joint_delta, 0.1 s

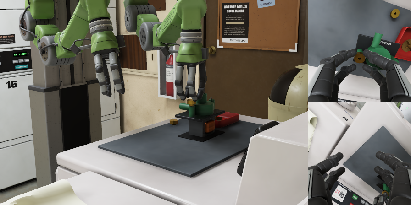R joints 11 -30 82 76 56 -144 -88, 485 -277 178, 30 -6 -95, -65 72 -25, 68, tips 18 -42 147, 18 42 147, -18 42 146, -18 -42 147. L joints -28 39 20 57 112 157 63, 576 -64 139, 0 0 -100, -23 97 0, 13, tips 19 14 147, 18 -15 147, -18 -15 147, -18 15 147. Torso joints 800. Base. Camera 1282 -985 378, -66 72 -22, 74 68 -2

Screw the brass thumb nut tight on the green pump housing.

R500501498501499501499501t500499500m500501500r500499500 L502527437544482523764499i500499500m500499500r500500500 B500500500
